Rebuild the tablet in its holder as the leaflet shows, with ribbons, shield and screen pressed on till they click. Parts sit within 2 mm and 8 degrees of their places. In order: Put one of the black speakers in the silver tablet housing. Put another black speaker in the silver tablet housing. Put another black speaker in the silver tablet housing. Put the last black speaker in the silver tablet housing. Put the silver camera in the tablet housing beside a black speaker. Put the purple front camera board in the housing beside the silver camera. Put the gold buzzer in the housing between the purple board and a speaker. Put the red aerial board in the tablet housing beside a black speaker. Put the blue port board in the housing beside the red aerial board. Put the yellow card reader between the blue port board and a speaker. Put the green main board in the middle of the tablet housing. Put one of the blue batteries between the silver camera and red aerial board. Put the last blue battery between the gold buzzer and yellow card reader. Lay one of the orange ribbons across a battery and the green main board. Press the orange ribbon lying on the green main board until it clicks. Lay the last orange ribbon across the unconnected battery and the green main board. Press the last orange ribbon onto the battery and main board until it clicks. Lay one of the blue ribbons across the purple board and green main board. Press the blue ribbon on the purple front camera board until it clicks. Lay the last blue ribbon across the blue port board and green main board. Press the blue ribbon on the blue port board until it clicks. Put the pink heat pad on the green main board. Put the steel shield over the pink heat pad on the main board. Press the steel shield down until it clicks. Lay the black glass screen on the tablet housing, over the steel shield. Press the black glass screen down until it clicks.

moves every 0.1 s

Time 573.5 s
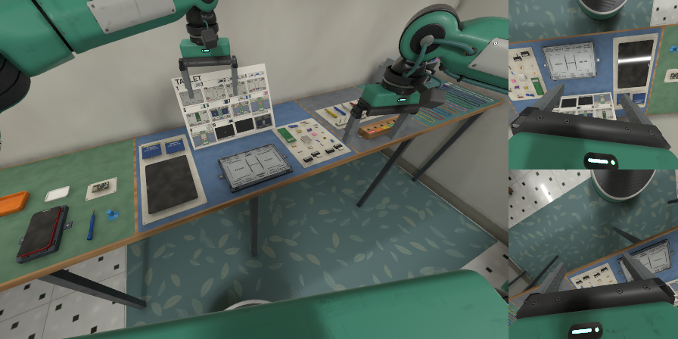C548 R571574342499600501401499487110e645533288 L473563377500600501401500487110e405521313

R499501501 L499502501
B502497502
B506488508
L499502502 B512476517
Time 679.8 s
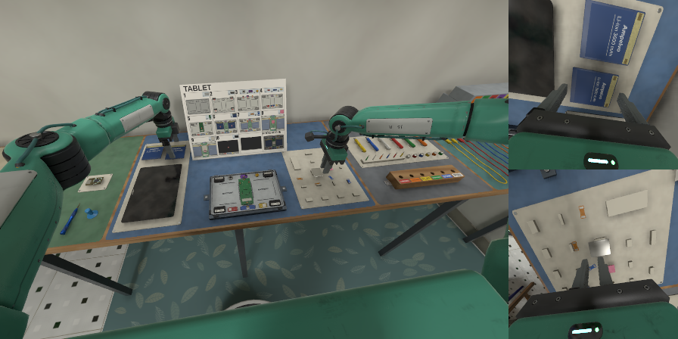C548 R568634372499600501493499600018e630545311 L414639406500600501488499599098e398568315

hold
hold
L501505498
L501509498
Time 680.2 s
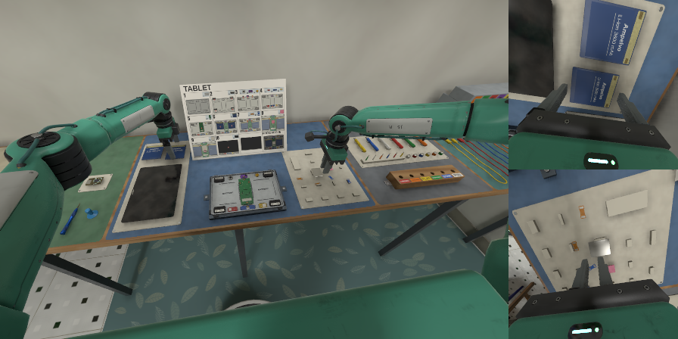C548 R568634372499600501493499600018e630545311 L414640406500600501488499599098e398568315

L500509498500501500500
L500506499
L500504499
hold
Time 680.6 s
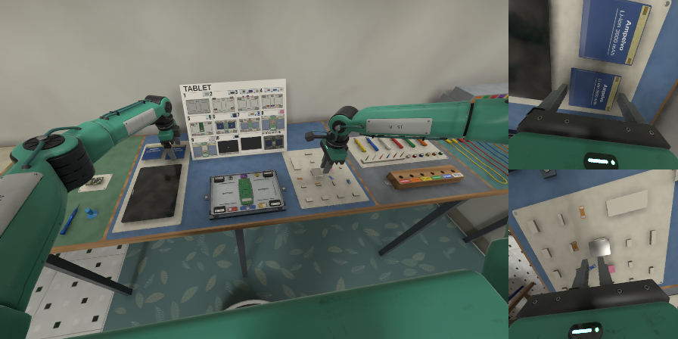C548 R568634372499600501493499600018e630545311 L414642406500600500489499599098e399570315

L499501498
L499501498500500500490
hold
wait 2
L500500499
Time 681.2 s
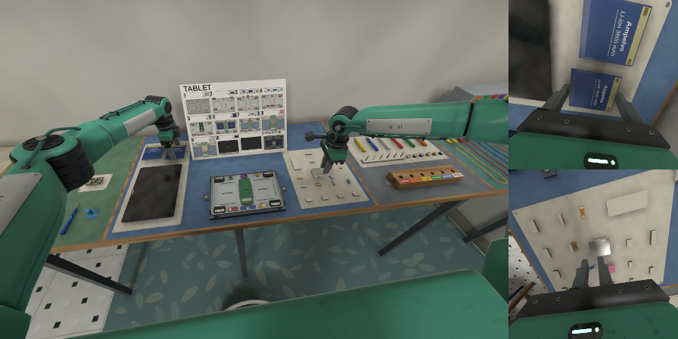C548 R568634372499600501493499600018e630545311 L414643406500600500489500599090e399570315

L500496498
L499492494
L497490483
L496491470e461486481
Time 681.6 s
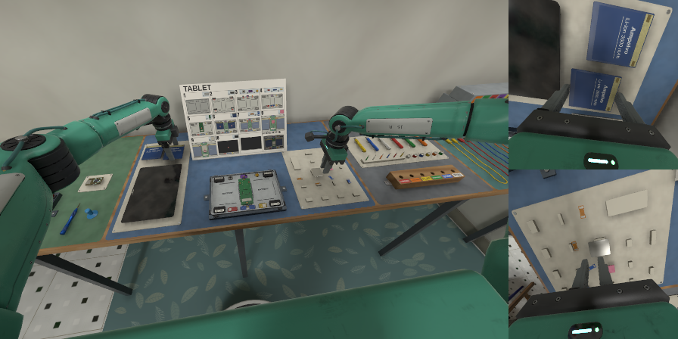C548 R568635371499600500493499600018e630545311 L414639401499600501489499599090e393568313

L499490459
L505489452
L514489452
L522491454e475489481
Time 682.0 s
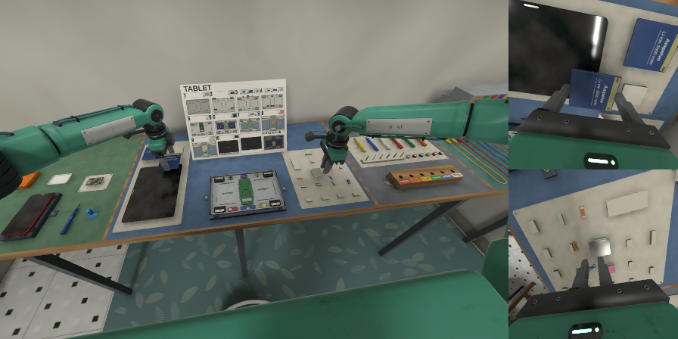C548 R568634372499600501493499600018e631545311 L417635382500600501489499599090e375562302

L531492459e486490489
L537493463500499500500e493493494
L541495468e500496500
L544496472e507495507
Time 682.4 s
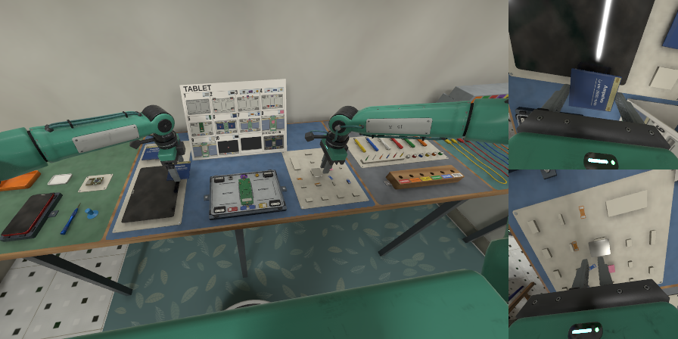C548 R568634372499600501493499600018e630545312 L433632367500600501488498599090e371559299

L546499475
L547500478
L548502480
L548503482
